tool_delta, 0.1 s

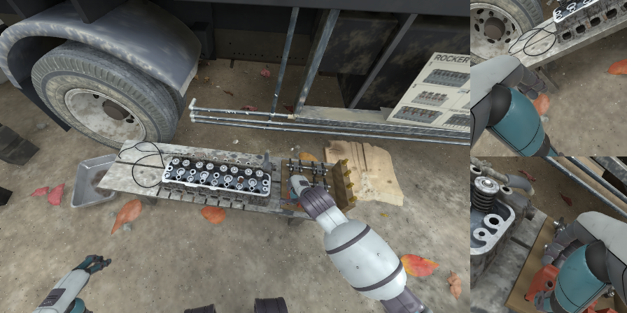R 254 763 320, 1 100 1, 17 -1 98, 42, tips 22 27 153, 33 89 155, 8 90 154. L -431 696 -19, 0 100 0, 10 0 -100, 119, tips 21 13 152, 30 -130 154, 6 -130 154. Base. Head -6 55. Camera 1189, 0 82 57, 100 0 0

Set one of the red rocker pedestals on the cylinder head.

R512495451500500500485t503531491i498484496m500484495 L500500500 B500500500
